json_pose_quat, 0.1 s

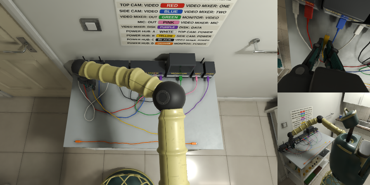R 794 152 74, 0 0 -100, -5 -100 0, 13. Base. Camera 371 -115 1119, 33 -1 -94, -4 -100 0
{"arm": {"position": [0.794, 0.152, 0.074], "rotation": [0.001, 1.000, -0.027, -0.001], "gripper": 0.013}, "base": [0.000, 0.000, 0.000]}

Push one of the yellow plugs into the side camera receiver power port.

{"arm": {"position": [0.808, 0.151, 0.056], "rotation": [0.001, 1.000, -0.025, 0.004], "gripper": 0.000}}
